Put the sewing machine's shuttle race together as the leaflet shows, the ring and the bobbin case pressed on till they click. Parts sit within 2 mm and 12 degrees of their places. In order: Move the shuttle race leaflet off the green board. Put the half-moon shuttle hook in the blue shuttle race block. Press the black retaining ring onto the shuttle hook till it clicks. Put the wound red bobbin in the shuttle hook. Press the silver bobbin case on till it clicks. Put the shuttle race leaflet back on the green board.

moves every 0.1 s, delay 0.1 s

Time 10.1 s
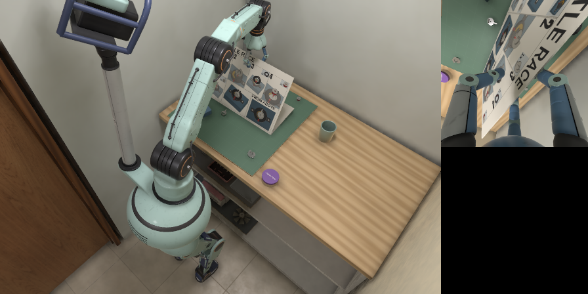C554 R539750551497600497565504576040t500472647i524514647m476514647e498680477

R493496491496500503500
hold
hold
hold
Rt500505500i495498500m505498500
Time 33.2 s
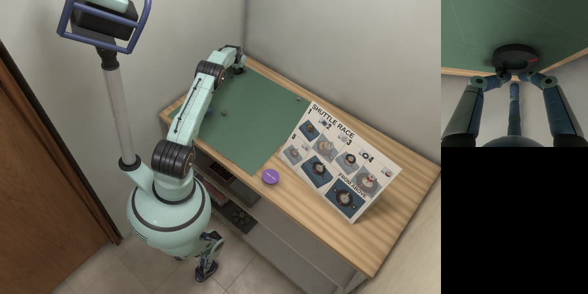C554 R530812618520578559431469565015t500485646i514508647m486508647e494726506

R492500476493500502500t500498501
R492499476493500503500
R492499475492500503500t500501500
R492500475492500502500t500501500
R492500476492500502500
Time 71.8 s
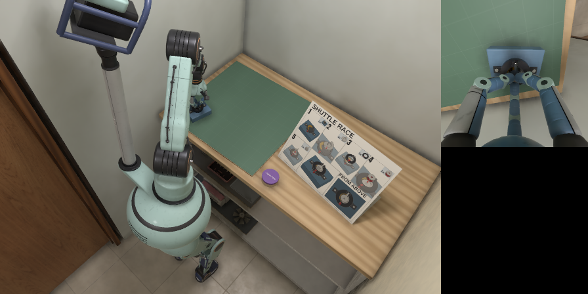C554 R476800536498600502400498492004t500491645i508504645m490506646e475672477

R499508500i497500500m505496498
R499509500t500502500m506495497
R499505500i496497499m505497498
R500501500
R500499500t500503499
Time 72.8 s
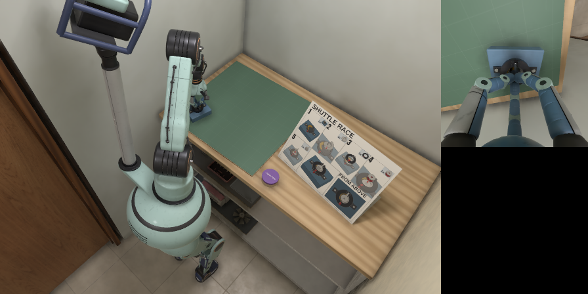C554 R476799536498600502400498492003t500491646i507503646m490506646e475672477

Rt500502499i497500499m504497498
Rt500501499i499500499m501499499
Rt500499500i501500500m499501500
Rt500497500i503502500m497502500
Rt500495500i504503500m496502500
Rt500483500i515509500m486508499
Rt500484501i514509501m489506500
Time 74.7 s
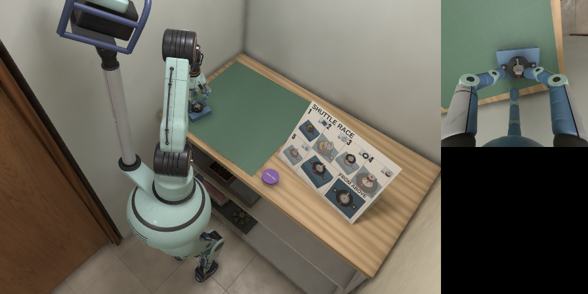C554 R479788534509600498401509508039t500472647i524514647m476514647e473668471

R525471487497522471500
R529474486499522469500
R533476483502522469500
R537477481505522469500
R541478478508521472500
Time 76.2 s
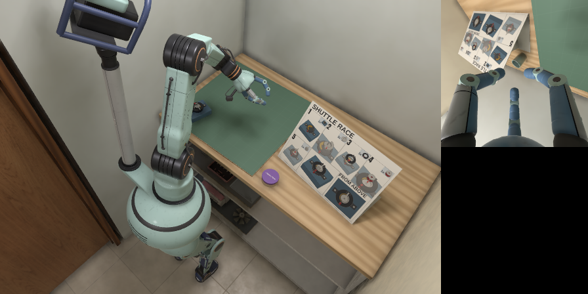C554 R550753496571566477506528596039t500472647i524514647m476514647e479657449

R554488471519515505500
R555489471520515509500
R555490471519515512500
R554490472518515514500
R552491473517515515500
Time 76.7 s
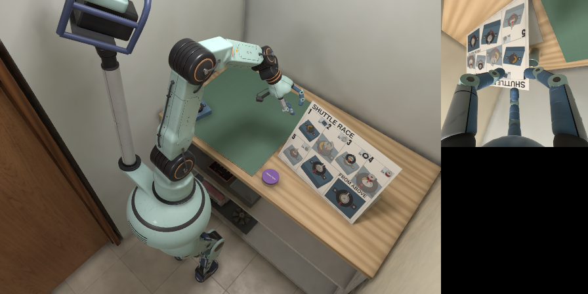C554 R582747479551585485536494593039t500472647i524514647m476514647e488657440

R553492473516515515500
R554493472515515516500
R554493472513514516500
R554494472512514516500
R554495473510514514500
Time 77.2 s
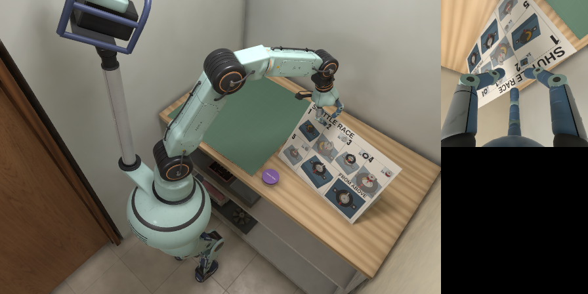C554 R610743464521598500564486576039t500472647i524514647m476514647e515669439

R551497474507512511500
R541498479504509507500
R531499484502507504500
R521499490501505502500
R512500495500503500500
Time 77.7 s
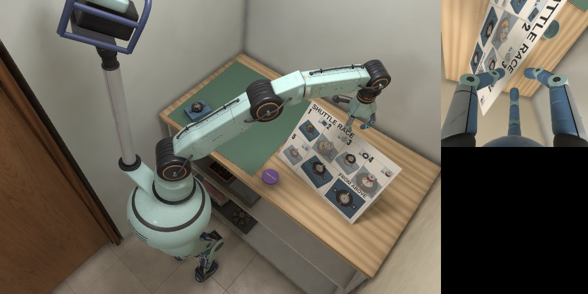C554 R630741454508599507577490564039t500472647i524514647m476514647e540693435

R506501498500502500500
R502500500
hold
hold
R500500500
hold
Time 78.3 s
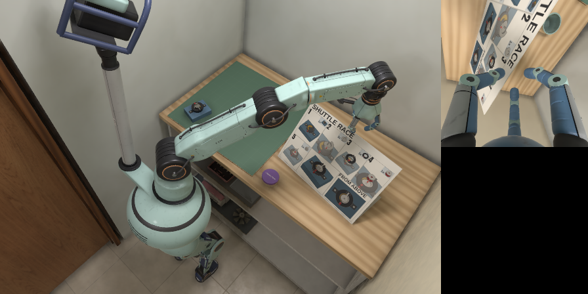C554 R632742453508599506578490562039t500472647i524514647m476514647e543697435

R500501500
R500506501
R500512503
R500520504
R499525504
R496523500
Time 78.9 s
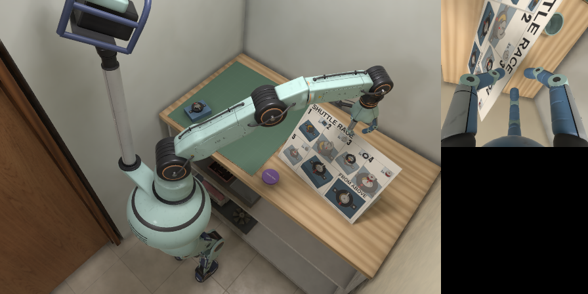C554 R631748454508599506578490562039t500472647i524514647m476514647e542695435

R494518496
R494514495
R495510496
R493503494499500501500
R491496492497500503500
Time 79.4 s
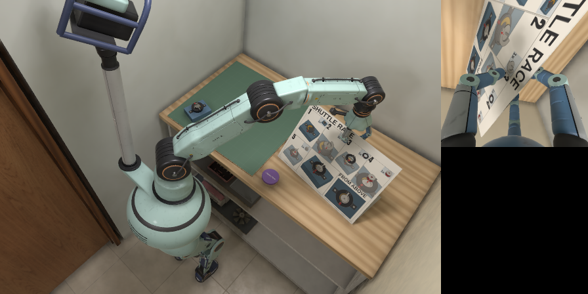C554 R629757453508599506578490562039t500472647i524514647m476514647e538690435

R487492489496500505500
R484492487495500506500i501500500
R482491485495500507500
R481490485494500507500
R482492486494500507500
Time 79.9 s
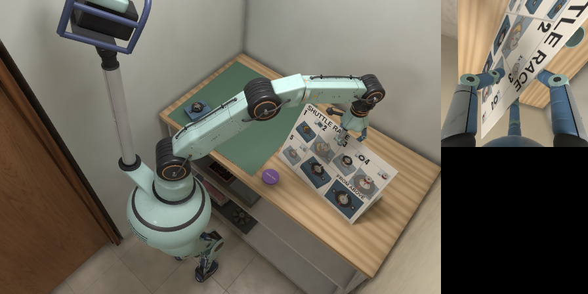C554 R620752446498600498578503562040t500472647i524514647m476514647e536687434

R485494488495500507500
R491496493
hold
hold
R500500500499500500500
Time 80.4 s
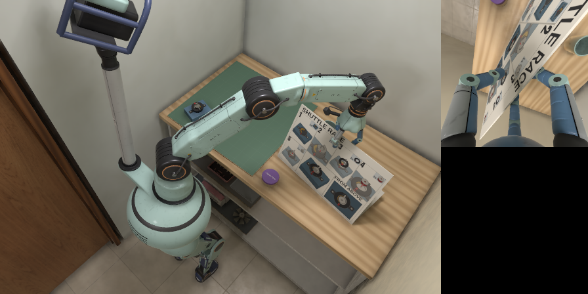C554 R615750442491599493577512562040t500472647i525514647m476514647e534685434

Rm500499500
hold
Rt500506500i495497500m504497500
hold
Rt500506500i495497500m505497500
Rt500506500i495497500m505497500
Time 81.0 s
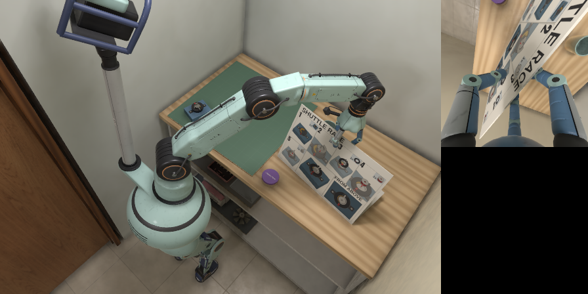C554 R615750442491599492577512562032t500478647i521512647m479513647e534685434

Rt500506500i495497500m505497500
Rt500506500i495497500m505497500
Rt500506500i495497500m505497500
Rt500506499i494497499m505497499
Rt500506499i494496499m505497499
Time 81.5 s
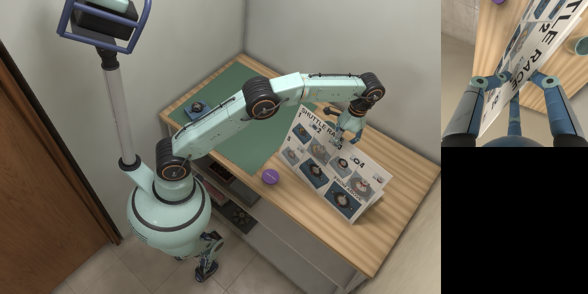C554 R615750442491599492577512562018t500486647i516509647m484509647e534685434

Rt500505500i495496500m505497500
Rt500504500i495497500m504497500
Rt500499500i495496500m505497500
Ri494495499m506496499
Ri494495499m506496499
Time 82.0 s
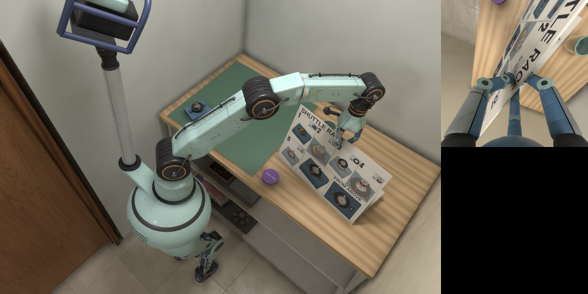C554 R615750442491599492577512562006t500490647i509507648m489507648e534685434

Rt500502499i497497498m502498498
Rt500508497i492494494m507495495
Rt500513494i486491490m513492491
Rt500515492i483489487m516490488
R500499500m516490489
R500495500
R499489499
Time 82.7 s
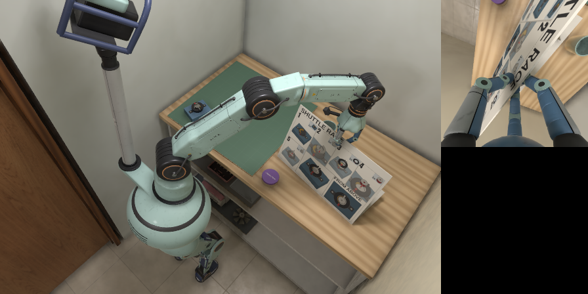C554 R615750442491599492577512562000t500491646i505505647m494505646e534685434

R495483499
R489479499
R479482505500499501500
R471486513500498501500
R465489522500498500500
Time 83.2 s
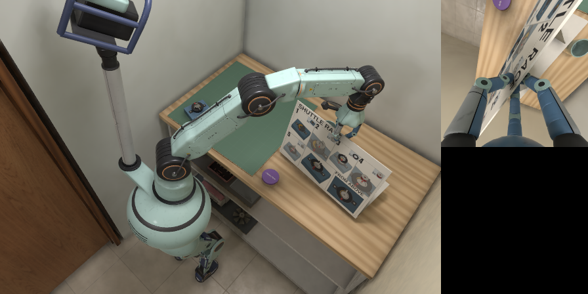C554 R610742442491599492577512563000t500491646i505504647m494505646e530680434

R461490529500498500500
R459492535
R458493540500498501500
R459494543
R460495543501498500500
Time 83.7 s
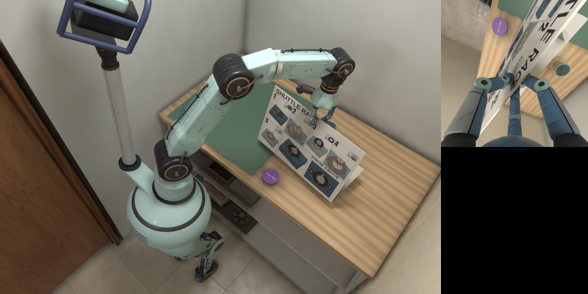C554 R589738459491599491575512565000t500491646i505504647m494505646e512667439

R460497545501497500500
R461497545
R462497546500498501500
R463498547500498501500
R464499547501498501500
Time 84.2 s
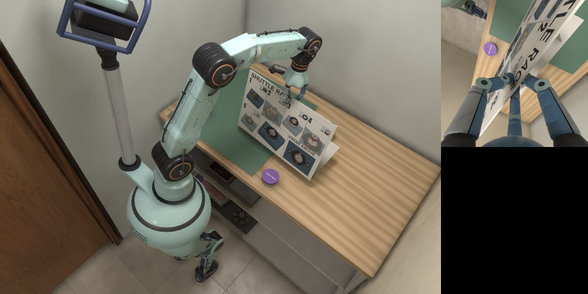C554 R568736483492599491572512568000t500491646i505504646m494505646e499662444

R465500547501498501500
R465501548501498500500
R466501549501498500500
R467502550500498501500
R470503550500498501500
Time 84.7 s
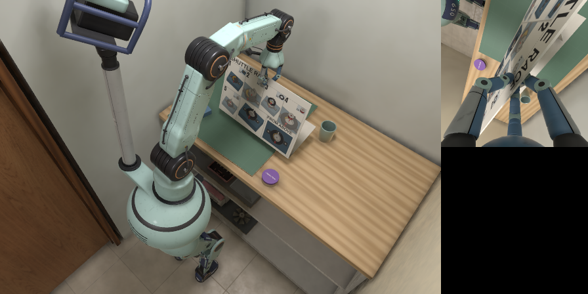C554 R549737510492599491569512571000t500491646i505504646m494505646e495663452

R474504547501498500500
R477504543501498500500
R482505538
R487506534501498500500
R494507529
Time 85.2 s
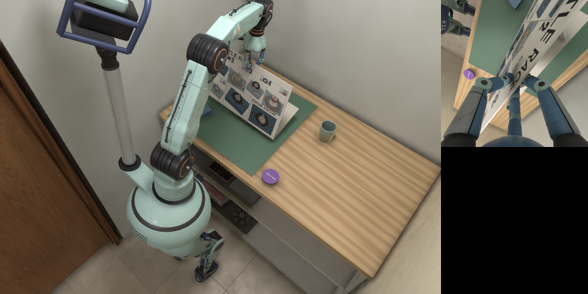C554 R535739534492599490567513573000t500491646i505504646m494505646e495670466

R499508524501499500500
R502511514
R502513507
R501511502500499500500
R501508500
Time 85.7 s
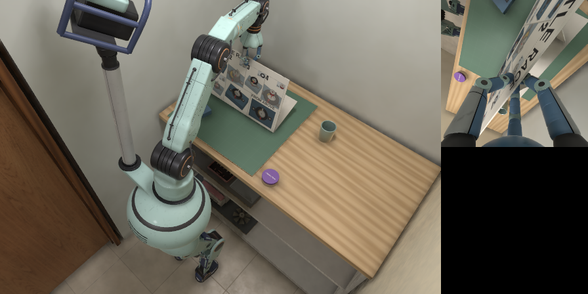C554 R534745545492599491565512575000t500491646i505504646m494505646e497677475

hold
R500500499
hold
hold
R501500502t500510495i488492492m511492493
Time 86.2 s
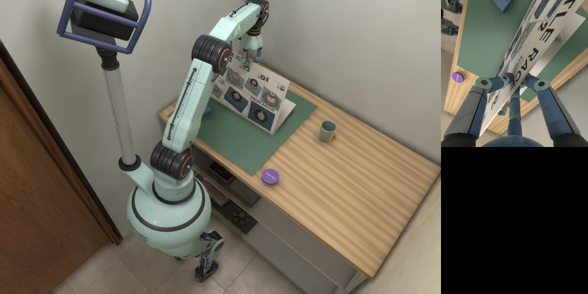C554 R534747545492599490565512575000t500491646i505504646m494505646e497678475

R503501504501500500500t500503499i496497498m504497498
R507503508502500499500t500499500i501500500m499501500
R511506513504500497500t500497500i503501500m497501500
R514508517506500495500t500495499i504502499m496502499
R516509519507500494500t500483499i516508499m485507500
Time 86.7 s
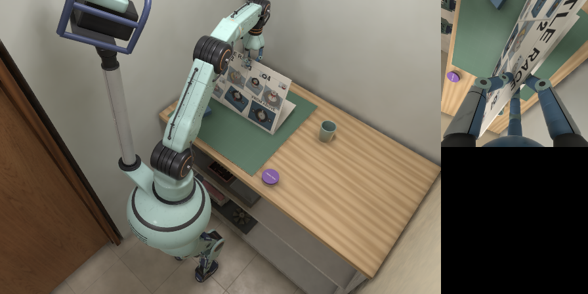C554 R538749550495600495565507576005t500488647i507506647m492506646e498681478

R516510519507500494500t500478499i526513498m476512499
R515510518507500494500t500484500m475512499
R513508515506500495500i511505500m480509498
R511506512505500496500i501501501m488505499
R507499509i498499501
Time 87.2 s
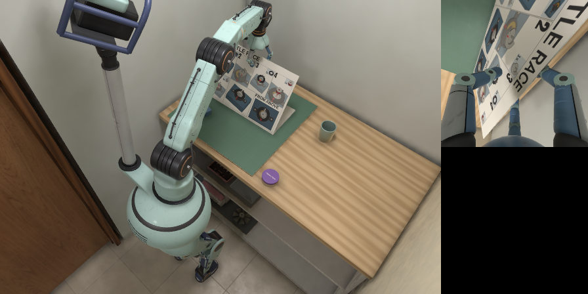C554 R546753558504600505565494576055t500467646i531518645m467519645e500684480

R504488505502500499500i497498501m505498502
R504477505501500499500m509496502
R505471504502500500500i499499500
R504475499512500504500m506497500
R503484492523499508500
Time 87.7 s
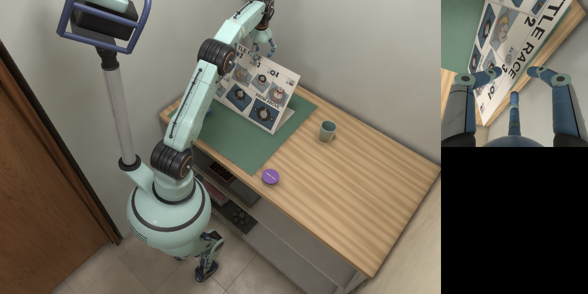C554 R549745562506599509565489575052t500467646i528517647m469518646e501686481

R503489486529498509500
R503493484530498509500
R503495483529499509500
R504495482527499509500
R505495480522499507500
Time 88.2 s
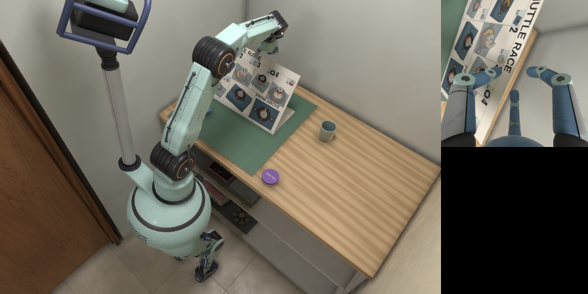C554 R550739557492583555567464565050t500467646i528516646m471517646e499668459

R506496481517499505500
R504496484510500503500
R502497488505500502500
R501498493
hold
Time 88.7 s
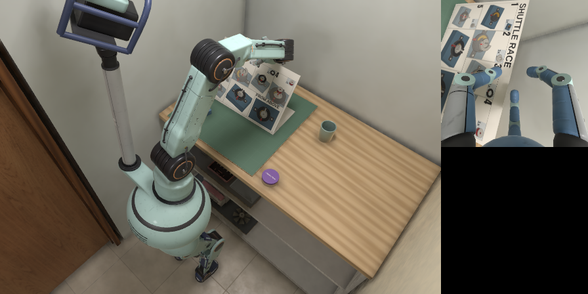C554 R552736548485564575570453554050t500467646i528516646m471517646e499664450

hold
hold
hold
hold
hold
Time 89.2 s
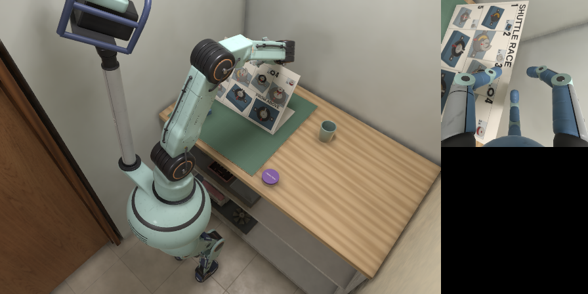C554 R552736548485564575570453554050t500467646i528516646m471517646e499664449

hold
hold
hold
hold
hold
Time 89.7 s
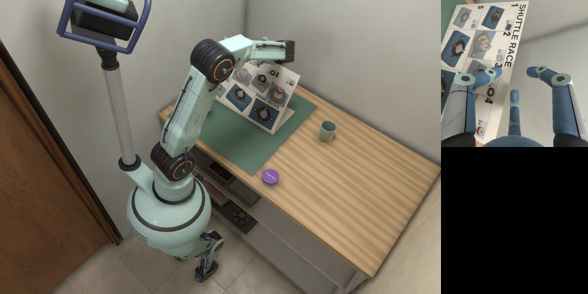C554 R552736548485564575570453554050t500467646i528516646m471517646e499664449

done
